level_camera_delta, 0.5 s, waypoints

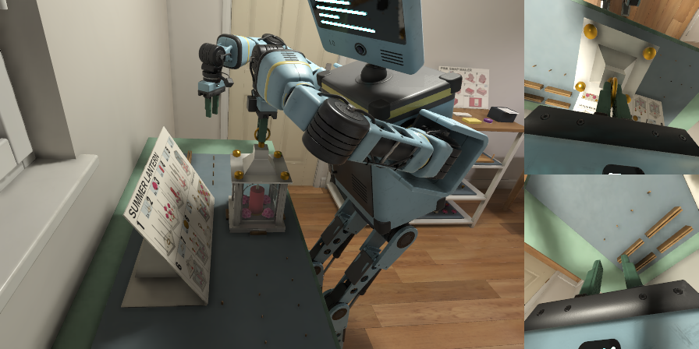R -156 422 1141, 0 100 0, -44 0 -90, 33. L 28 360 813, 0 100 0, 20 0 -98, 6. Base. Camera 1514, 4 51 86, 100 -8 0

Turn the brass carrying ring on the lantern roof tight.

R500500500 L501499501500599500495 B500500500
